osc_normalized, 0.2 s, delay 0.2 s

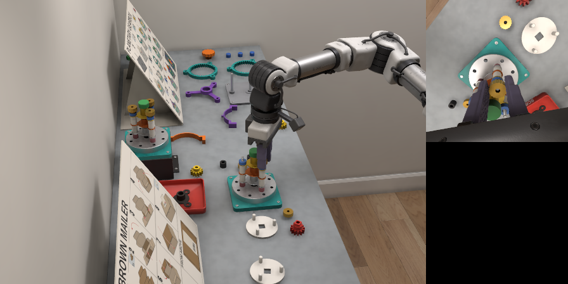R 655 -200 924, 1 0 -100, 52 86 0, 24. Base. Camera 900 930 1740, -9 -83 -55, -99 12 -3

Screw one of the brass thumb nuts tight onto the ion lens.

[0.013, 0.001, 0.000, 0.013, -0.003, -0.668, 0.73, 0.000, 0.000, 0.000]
